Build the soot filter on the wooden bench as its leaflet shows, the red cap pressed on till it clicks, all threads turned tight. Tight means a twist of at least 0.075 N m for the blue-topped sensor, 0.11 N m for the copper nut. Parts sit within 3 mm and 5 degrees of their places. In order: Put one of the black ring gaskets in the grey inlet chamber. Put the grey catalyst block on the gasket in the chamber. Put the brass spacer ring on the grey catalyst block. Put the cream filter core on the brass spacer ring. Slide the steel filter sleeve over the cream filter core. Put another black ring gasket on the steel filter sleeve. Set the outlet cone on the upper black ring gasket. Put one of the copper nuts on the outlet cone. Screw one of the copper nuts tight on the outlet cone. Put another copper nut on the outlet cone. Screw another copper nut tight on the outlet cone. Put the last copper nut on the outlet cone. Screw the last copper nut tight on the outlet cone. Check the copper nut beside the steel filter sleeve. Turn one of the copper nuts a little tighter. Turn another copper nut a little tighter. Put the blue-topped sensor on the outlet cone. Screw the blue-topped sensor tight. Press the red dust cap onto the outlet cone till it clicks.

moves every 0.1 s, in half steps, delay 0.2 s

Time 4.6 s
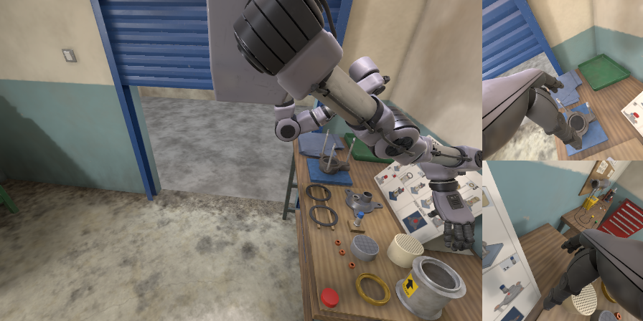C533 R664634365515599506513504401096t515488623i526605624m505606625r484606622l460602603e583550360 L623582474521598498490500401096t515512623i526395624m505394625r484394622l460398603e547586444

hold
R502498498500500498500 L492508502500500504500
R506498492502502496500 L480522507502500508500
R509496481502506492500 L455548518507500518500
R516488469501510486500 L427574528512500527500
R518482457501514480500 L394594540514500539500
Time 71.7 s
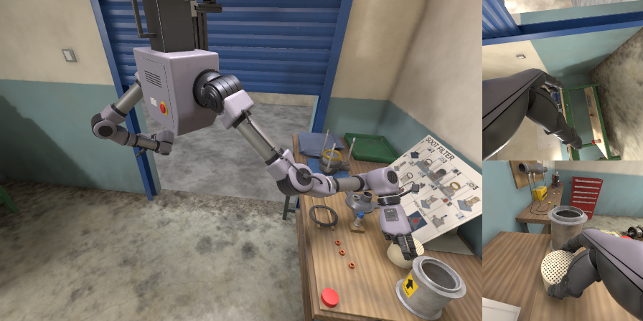C533 R640651363548586480461500408074t515505625i525596627m505594625r488540558l473538554e546604386 L350661526421549463549516415096t515512623i526395624m505394625r484394622l460398603e353600472

R506426548500490500500i500495501r500501499l500501498
R508430590500484500500
R508440617500480500500
R509442625500478500500
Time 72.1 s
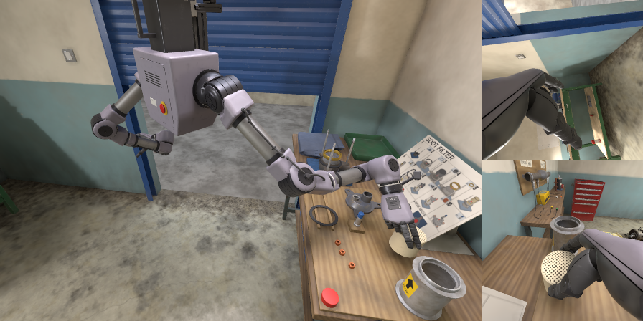C533 R640638372549585483467500406074t515506625i525596627m505594625r488542556l472539551e546602384 L351661526421549463549516414096t515512623i526395624m505394625r484394622l460398603e353600472

R511444624500478500500
R512442626502478499500
R509444625502480499500
R505444625500478500500
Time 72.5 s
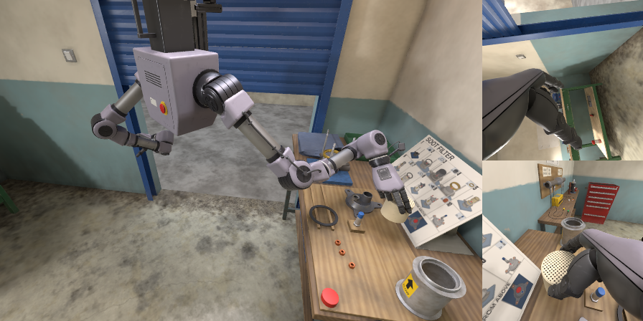C533 R642628395551586489480499402074t515505625i525596627m505594625r488542556l472539551e548606394 L350661526421549463549516414096t515512623i526395624m505394625r484394622l460398603e353600472

R499444626500478500500
R492444625500478500500
R482444624499478498500
R474446621499480498500
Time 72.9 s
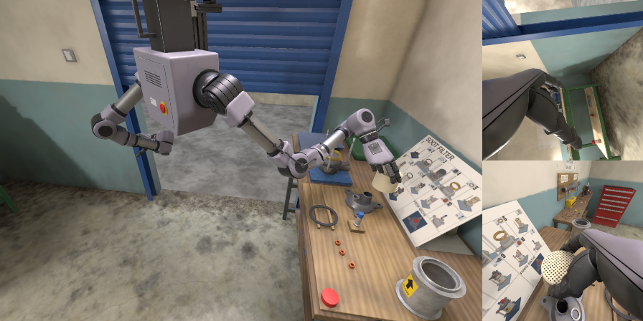C533 R642615424552586498497500400074t515505625i525596627m505594626r488542556l472539551e551609420 L350661526421549463549516414096t515512623i526395624m505394625r484394622l460398603e353600472

R466446618500480500500
R460446616500480500500
R455446619502478499500
R452448618502478499500
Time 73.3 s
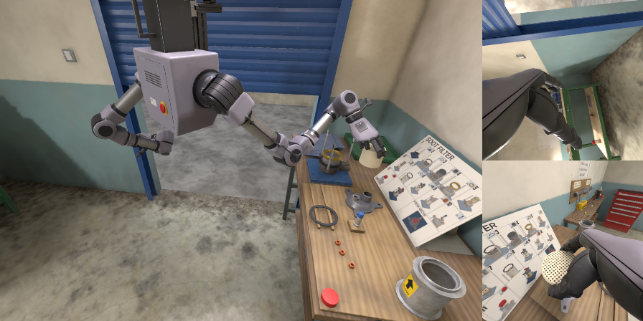C533 R635604449552585505512499401074t515505625i525596627m505594626r488542556l472539551e548609440 L350661526421549463549516414096t515512623i526395624m505394625r484394622l460398603e353600472

R454448617500480500500
R455452615500480500500
R456472612500480500500
R460502599500480500500
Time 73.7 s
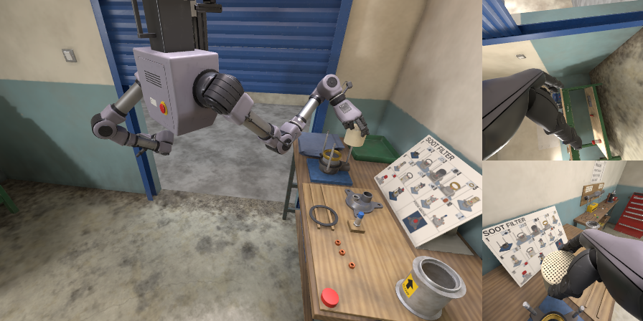C533 R625594473550585513526499403074t515505625i525596627m505594625r488542556l472539551e541605460 L350661526421549463549516414096t515512623i526395624m505394625r484394622l460398603e353600472

R473546567500486500500
R485580537
R495600512
R499600503
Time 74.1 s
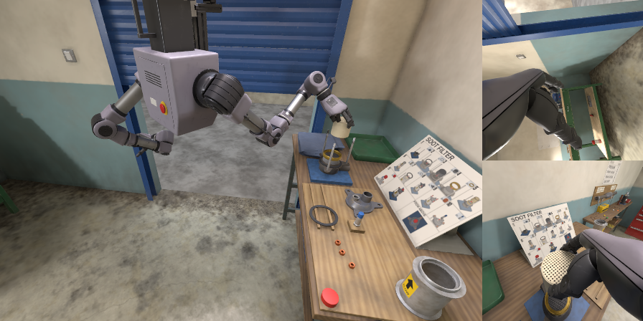C533 R619601488549585518535499406074t515505625i525596627m505594626r488542556l472539551e531608468 L350661526421549463549516415096t515512623i526395624m505394625r484394622l460398603e353600472

R500590500
R502570499
R502538499
hold
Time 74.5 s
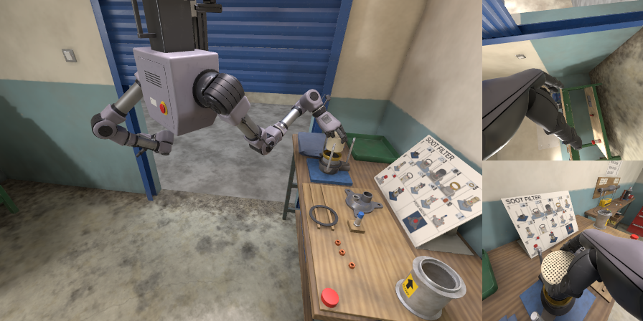C533 R619619489549585518535499406074t515505625i525596627m505594626r488542556l472539551e525614463 L350661526421549463549516415096t515512623i526395624m505394625r484394622l460398603e353600472

R500498500
hold
R499500498
R500504500
R501506502
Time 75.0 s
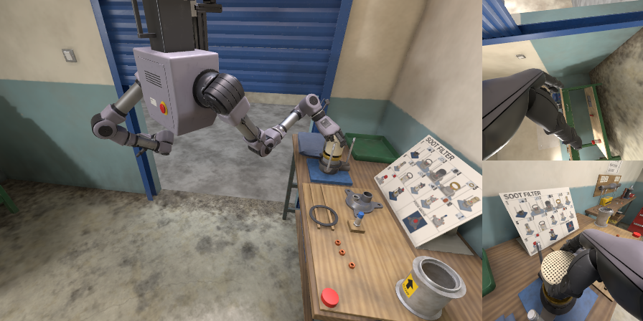C533 R619621489549585518536499407074t515505625i525596627m505594626r488542556l472539551e525615463 L350661526421549463549516415096t515512623i526395624m505394625r484394622l460398603e353600472

R500508504499502498500
R500508504t502520499r500501500l500501500
R499510503
R500510500
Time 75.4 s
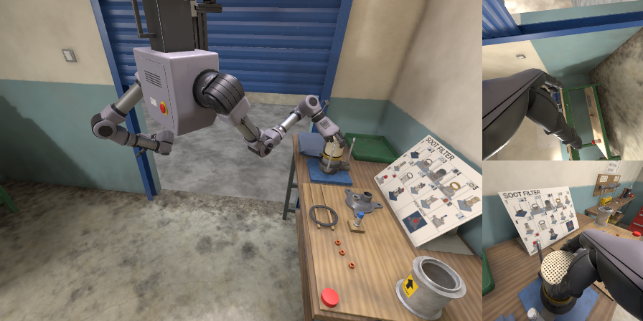C533 R619623489550585517535499406074t515505625i525596627m505594626r488542556l472540551e524615463 L350661526421549463549516415096t515512623i526395624m505394625r484394622l460398603e353600472

R500508500
R500508500
R500508500
R500508500
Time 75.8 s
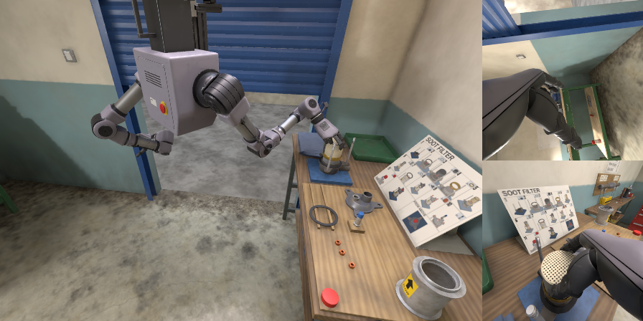C533 R619625489550585517535499406074t515505625i525596627m505594626r488543556l472540551e524616462 L350661526421549463549516415096t515512623i526395624m505394625r484394622l460398603e353600472

R500498500
hold
hold
hold
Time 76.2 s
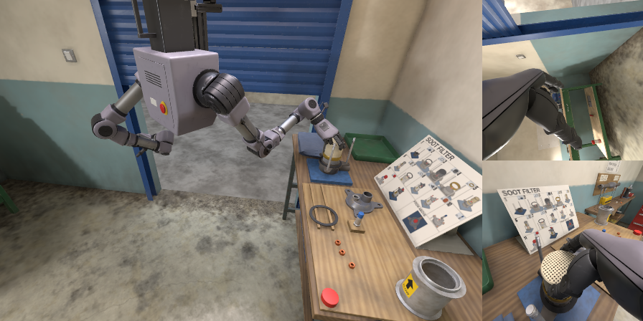C533 R619625489550585517535499406074t516505625i525596627m505594625r488543556l472540551e524616462 L350661526421549463549516415096t515512623i526395624m505394625r484394622l460398603e353600472

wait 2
R500500500t501513500i500497501m500490500
Rt500503500i500499500m500498500
Rt500499500i500501500m500501500
hold
Rt500501500m500501500
Rt501500500i500501500m500501500
Rt500498500m500503500
Ri500501500
hold
Rt500499500i500501500r500500501l500500501
Rt500498500i500502499r500499503l500499502
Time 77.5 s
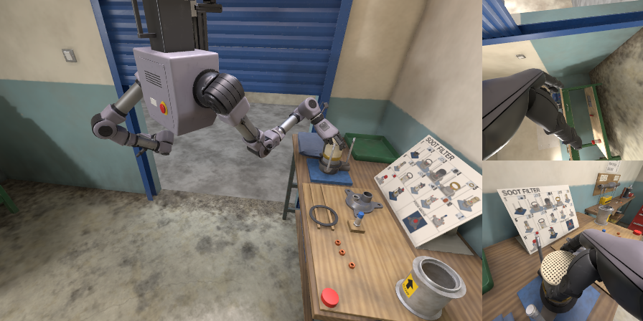C533 R619625489550585517535499406082t516501624i525598627m505598626r488543556l472540551e524616462 L351661526421549463549516415096t515512623i526395624m505394625r484394622l460398603e353600472

Rt500497500i500503499l500499503
Rt500495500i500505499r500499505l500499504
Ri501505499r500499505l500499504
Rr500499505l500499504
R500490500i500501500r500499504l500499503
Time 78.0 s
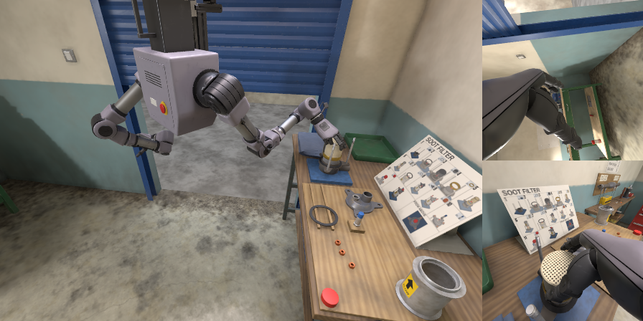C533 R619625489550585517535499406089t515497624i526602625m505598626r488542561l473539555e524616462 L351661526421549463549516415096t515512623i526395624m505394625r484394622l460398603e353600472

R500462500l500499502
R501432497i500498501l500499502
R500412487499502498500l500500501
R497410463502504490500i500498500
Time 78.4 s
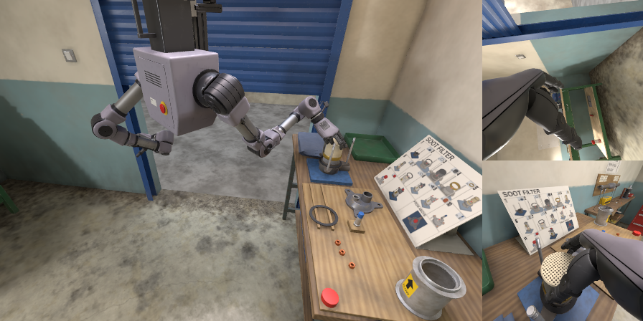C533 R619620489550585517535499406090t515495624i526603625m505598626r489540565l473538559e525614464 L350661526421549463549516415096t515512623i526395624m505394625r484394622l460398603e353600472

R493430423506510477500i500498500
R488460387507514465500i500498500
R485492369509516460500i500498500
R486518370509518460500
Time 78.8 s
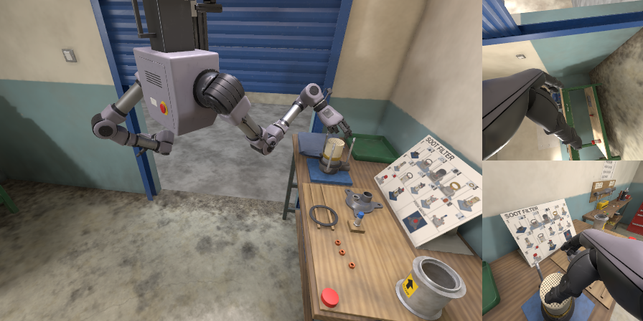C533 R618604479560578517530498405089t515495624i525600626m505598626r489540566l473538559e526618457 L351661526421549463549516415096t515512623i526395624m505394625r484394622l460398603e353600472

R487548377510516461500
R489570389508514467500
R490584400507514470500
R493584420507512474500
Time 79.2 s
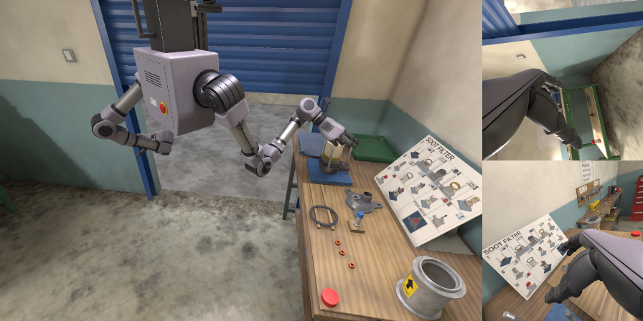C533 R616609453580558514519498402088t515495624i525598626m505598626r489540566l473538559e517630429 L351661526421549463549516415096t515512623i526395624m505394625r484394622l460398603e353600472

R495576455
R498560483
R500534500
hold
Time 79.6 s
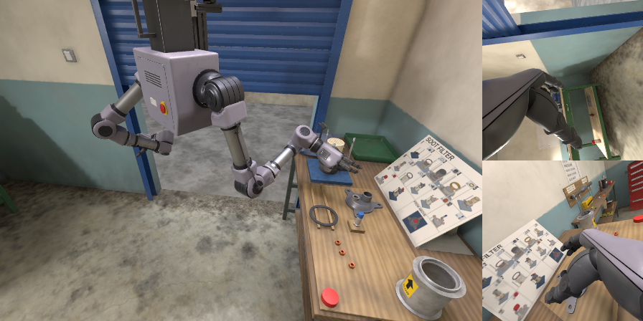C533 R615625439588545511513499401088t515495624i525598626m505598626r489540566l473538559e510632413 L350661526421549463549516415096t515512623i526395624m505394625r484394622l460398603e353600472

hold
hold
B499496494
B498488480
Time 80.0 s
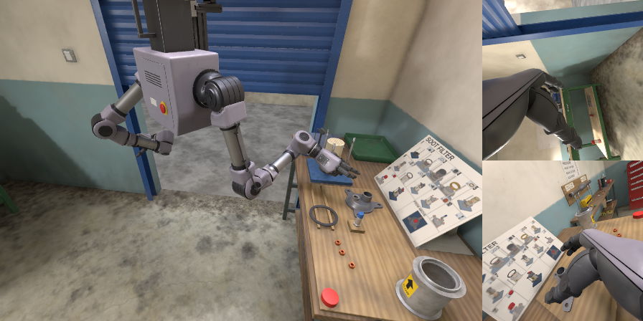C533 R615627439588546511512499401088t515495624i525598626m505598626r489540566l473538559e509632413 L351661526421549463549516415096t515512623i526395624m505394625r484394622l460398603e353600472

B497478462
B495469446
B493462435
B492459431
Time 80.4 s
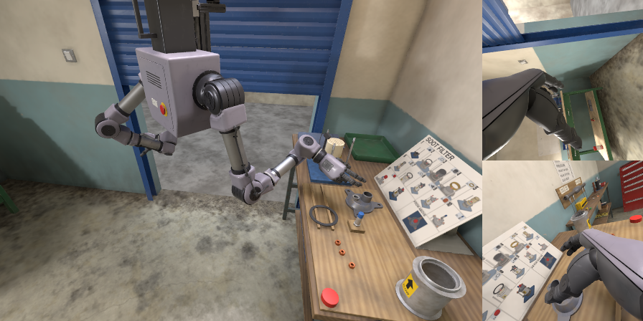C533 R617628422589546505505500400088t515495624i525598626m505598626r489540566l473538559e510632406 L359661528419549469543516411096t515512623i526395624m505394625r484394622l460398603e356600473

B492460432
B493464440
B495472453
B497483470
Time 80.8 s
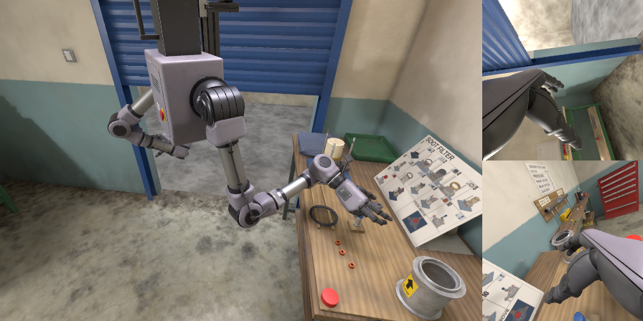C533 R615627369588546486484500401088t515495624i525598626m505598626r489540566l473538559e506632374 L386661527414549487523516404096t515512623i526395624m505394625r484394622l460398603e372600475

B499493487
hold
hold
hold
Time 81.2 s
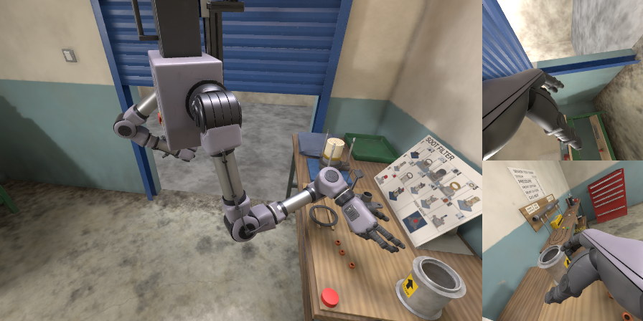C533 R613627357587546481479500402088t515495624i525598626m505598626r489540566l473538559e504632367 L392661527413549492518516403096t515512623i526395624m505394625r484394622l460398603e376600475

hold
hold
hold
R491510478
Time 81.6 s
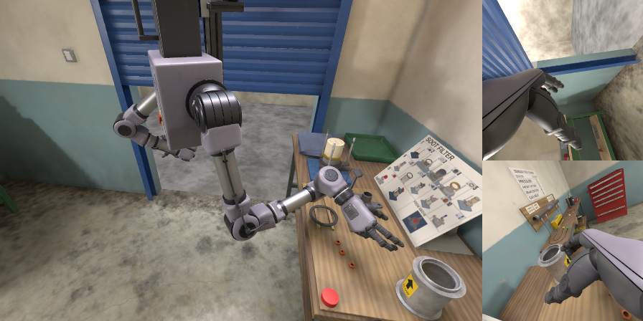C533 R613627357587546481479499402088t515495624i525598626m505598626r489540566l473538559e504632368 L392661527413549492518516403096t515512623i526395624m505394625r484394622l460398603e376600475

R478520451
R466532423
R463540412
R483544417
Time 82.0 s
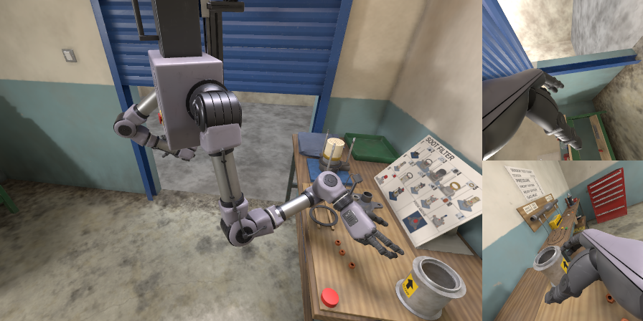C533 R609631349587546481479500402088t515495624i525598626m505598626r489540566l473538559e500631357 L392661527413549492518516403096t515512623i526395624m505394625r484394622l460398603e376600475

R510544435
R533536460501502499500
R539528479
R527514495
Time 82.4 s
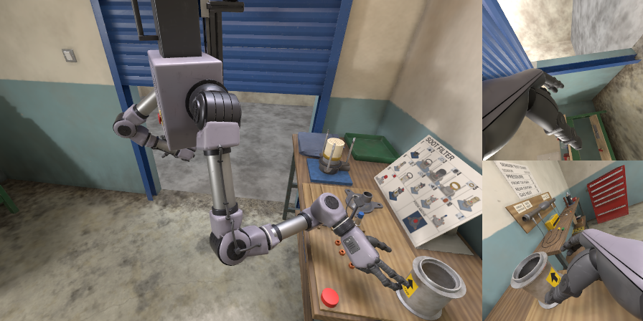C533 R610640334587545481479500402088t515495624i525598626m505598626r489540566l473538559e498625343 L392661527413549492518516403096t515512623i526395624m505394625r484394622l460398603e376600475

R510506501500500503500
hold
R499500499
hold
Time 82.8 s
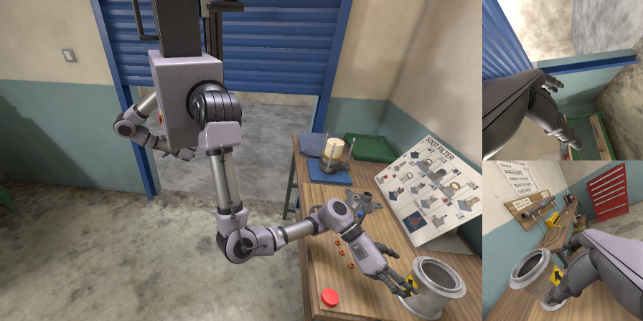C533 R613642334587546481478500402088t515495624i525598626m505598626r489540566l473538559e501626345 L392661527413549492518516403096t515512623i526395624m505394625r484394622l460398603e376600475

Rt500496499i501506498m500503499r500500502
Rt499485496i502518492m500512495r500500513l500499507
Rt500475490i503525486m500520491r499525541l499507529
Rt500474486i503523485m500527485r494571542l492543544
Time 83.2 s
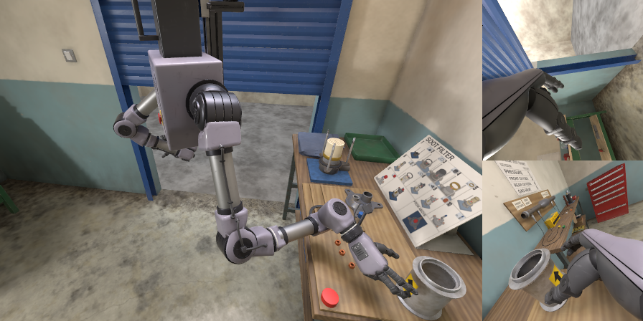C533 R613642334587546481478500402093t515493624i526602625m505600625r489540567l473538560e501626345 L392661527413549492518516403096t515512623i526395624m505394625r484394622l460398603e376600475

Rt501481486i502516487m500519488r492588520l483584517
Ri501510491m500513490r494560498l484575495
Rm500507494r497529488
Rt500499499r499511493
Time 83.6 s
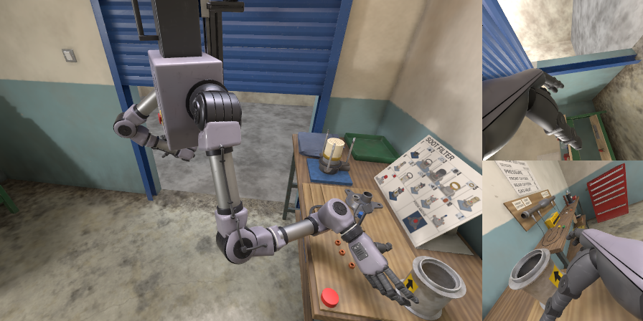C533 R613642334587546481478500402096t515464609i529629607m505628610r483616611l461600602e501626345 L392661527413549492518516403096t515512623i526395624m505394625r484394622l460398603e376600475

R503502500t499500500i500499502m500498502r500502501l501498503
R521512495t499503502i499495505m500493506r501494506l502493507
R541522489t500507504i499491508m500490509r501489509l502491509
R548526488t500508508i499490509m500489509r501489509l501495505
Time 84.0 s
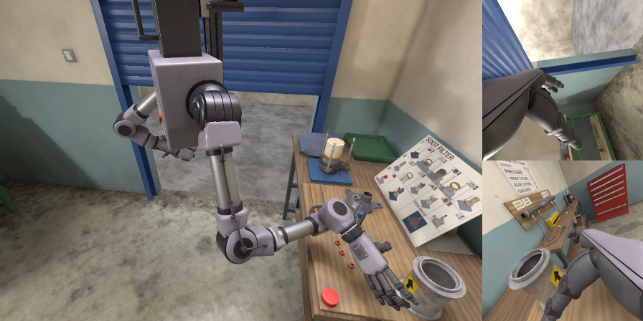C533 R614643333587546481478500402096t515463607i529630606m505629609r482629606l457618591e502626345 L392661527413549492518516403096t515512623i526395624m505394625r484394622l460398603e376600475

R541522489t500511509i499489509m500489509r501489508l501496504
R534520491t500507506i499491507m500495504r501495504l501496503
R532518492t500504502m500495503r500496503
R531516494t500502500i500496502r500498501l500499501
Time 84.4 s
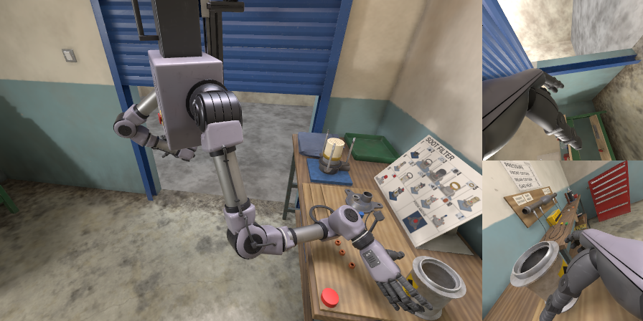C533 R623647331587546481478500402096t515473616i527619616m505618619r483617616l458611597e508626348 L392661527413549492518516403096t515512623i526395624m505394625r484394622l460398603e376600475

R531516494t500501500
R531516494t500503501
R528514494i500498501
R518508495t500510504i500494503m500497501
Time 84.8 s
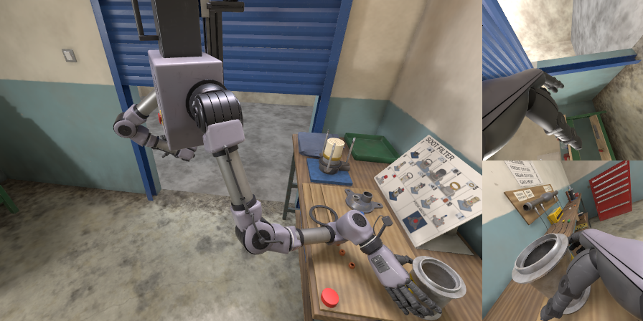C533 R630651330587546481478500402096t515477618i527614619m505614621r483614617l459610598e515625353 L392661527413549492518516403096t515512623i526395624m505394625r484394622l460398603e376600475

Rt500501500i500500501m500500501
Rt500503501i500499500m500499500
Rt500497498i500503498m500501499
Rt500501500i500497501m500498501r500499501l502492505
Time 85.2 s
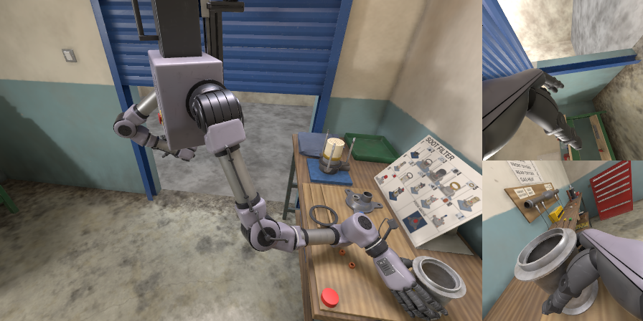C533 R632652329587546481478500402096t515482620i527612621m505613621r483614617l459610598e517625354 L392661527413549492518516403096t515512623i526395624m505394625r484394622l460398603e376600475

Rt500503502i500497502m500497503r500496503l502490506
Rt500503502i500497502m500496503r500495503
Rt500503502i500497502m500495502r501494503l500498502
Rt500504502i500496502m500494502r501494502
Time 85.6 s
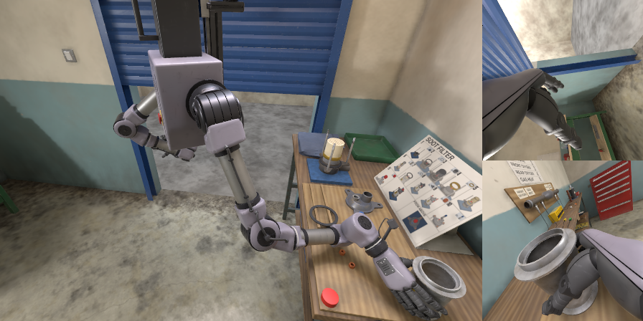C533 R632652329587546481478500402096t515484621i526609622m505611623r483611620l461600604e517625354 L392661527413549492518516403096t515512623i526395624m505394625r484394622l460398603e376600475

Rr500495501l500499500
Rt500504502i500496502m500496501r500496501l501497502
Rt500499500i500501500m500495501r500495500l501496502
R500502500m500495500r500495500l501495502
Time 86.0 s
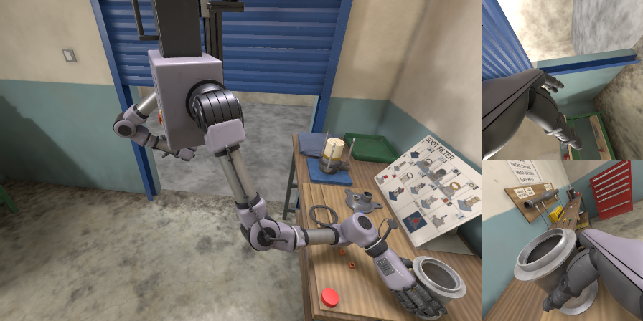C533 R632652329587546481478500402096t515486622i526607624m505605625r484604622l461597606e517625354 L392661527413549492518516403096t515512623i526395624m505394625r484394622l460398603e376600475

Ri500499500m500495500r500495500l501497501
Rm500496500r500495500l501497501
Rt500506502i500495502m500501500r500498500l499503499
Rt500520505i499490503m500498500
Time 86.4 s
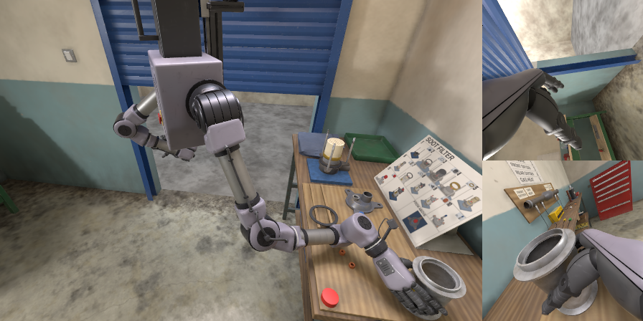C533 R632652329587546480478500402096t515483621i526609623m505600625r485599622l462593607e517625354 L392661527413549492518516403096t515512623i526395624m505394625r484394622l460398603e376600475

Rt500535507i499484505m500494500r500498500
Rt501545506i499479505m500489500r500494501
Rt501541505i499479505m500487500r501492501
Ri498475506m500486500r501491501
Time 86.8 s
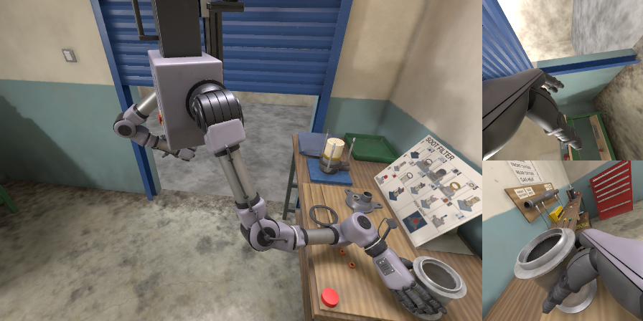C533 R632652329587546481478500402096t515487623i526609623m505601625r484599621l462596606e517625354 L392661527413549492518516403096t515512623i526395624m505394625r484394622l460398603e376600475

Ri498478505m500488500
Ri499479505m500490500r500495501
R500496503
R500470503
R499438507
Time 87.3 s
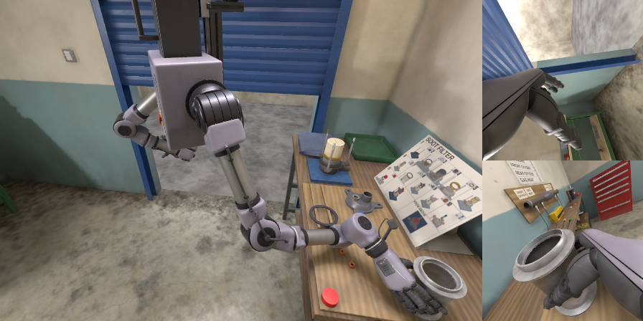C533 R632652329587546480478500402096t515489623i526606624m505598626r485596622l462596606e517625354 L392661527413549492518516403096t515512623i526395624m505394625r484394622l460398603e376600475

R496404521500508497500
R491382538500518497500t507537504i499482504r500494500
R487378554499522499500
R487374560499524499500
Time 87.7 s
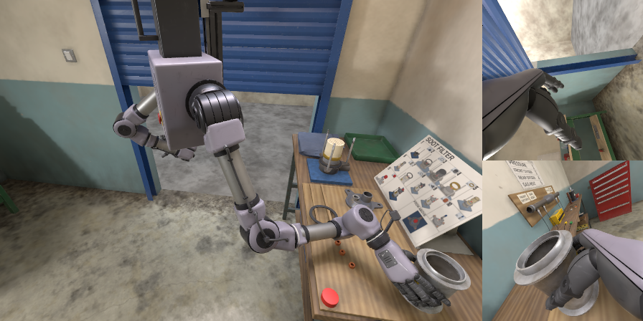C533 R631639332586546477475500403096t511489623i526605625m505597626r485597622l462596606e518624354 L391661527413549492518516403096t515512623i526395624m505394625r484394622l460398603e376600475

R486378558500524500500t507538504i499482504r500495501
R484372560500526500500i499482504r500496501
R484376560499526499500
R486382555499524499500i499482504r500494500
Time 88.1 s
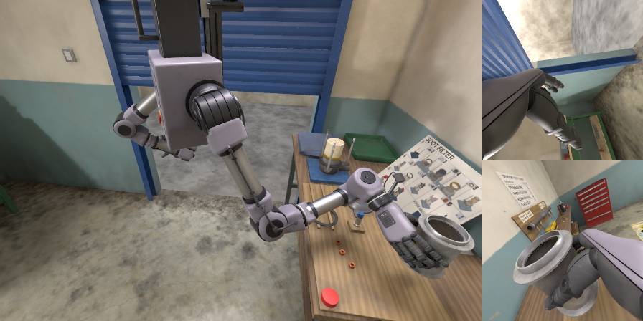C533 R627615343581546464459500409096t514488623i526605625m505597626r485596622l462596606e529623367 L392661527413549492518516403096t515512623i526395624m505394625r484394622l460398603e376600475

R488404544499518499500t506538504r499495500
R492428531499514499500
R498460517t506538504i499483504m499492500r499498500
R499482507
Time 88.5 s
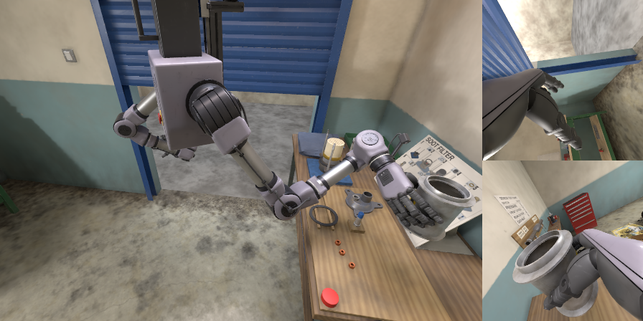C533 R624595352575546453447499415096t515488623i526605625m505597626r485596622l462596606e538619379 L392661527413549492518516403096t515512623i526395624m505394625r484394622l460398603e376600475

R500496500501500499500
Ri499483504r499497501
Ri499483504m499491500r499497501
Ri499484504m499491500r499496501
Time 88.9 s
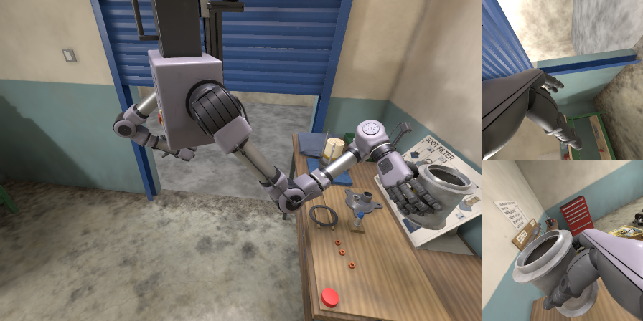C533 R623591354574546450444500417096t515488623i526604625m505597626r485596622l462596606e540617382 L392661527413549492518516403096t515512623i526395624m505394625r484394622l460398603e376600475

Ri499484504m499491500r499495500
Ri499484504m499491500r499495500 B501503503
Ri499484504m499491500r499495500 B504512511
Rt505537504i499484504m499491500r499496500 B508524522
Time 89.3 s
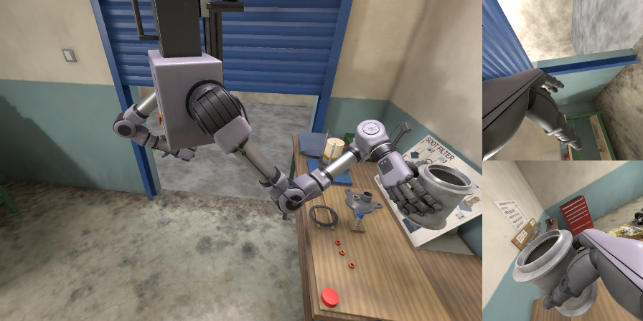C533 R623590354574545450444500417096t515489623i526604625m505597626r485596622l462596606e540617382 L392661527413549492518516403096t515512623i526395624m505394625r484394622l460398603e376600475

Ri499484504m499490500r499496501 B513537533
Ri499484504m499490500r499496501 B516548542
Rt504536504i499484504m499490500r499495501 B518557549
Ri499484504m499490500r499494500 B519562554
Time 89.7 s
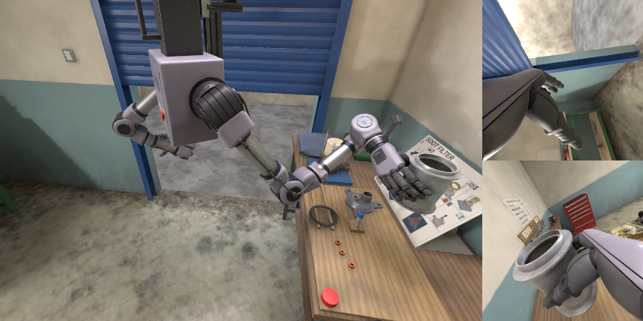C533 R627590372576545454449500414096t516489623i526604625m505597626r485596622l462596606e542617396 L386661532414549487523516404096t515512623i526395624m505394625r484394622l460398603e373600479

Ri500484504m499490500r499494500 B520563556
Ri500484504m499490500r499494500 B520563557
Ri500484504m499490500r499496501 B518557551
Ri500484504m499490500r499496501 B516552546
